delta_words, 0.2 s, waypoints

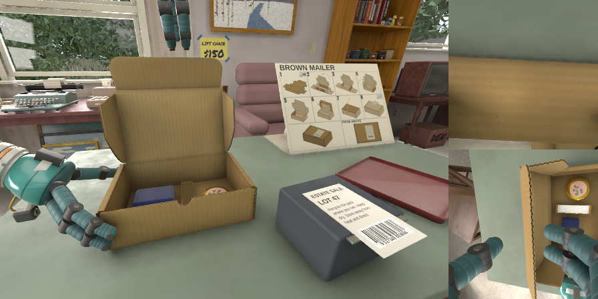R -81 -52 378, 1 95 32, 24 30 -92, 41, tips 0 -29 145, 12 28 147, -12 28 146. L -180 214 277, 81 54 21, -26 0 97, 126, tips 0 87 137, 12 -84 139, -12 -87 138. Base. Camera 250, 0 39 92, 100 0 0

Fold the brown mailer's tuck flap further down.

R right 2 down 11 away 3 close 7t500504500i500495500m500496500 L right 0 tipaway 0t500499501i500500500m500502501
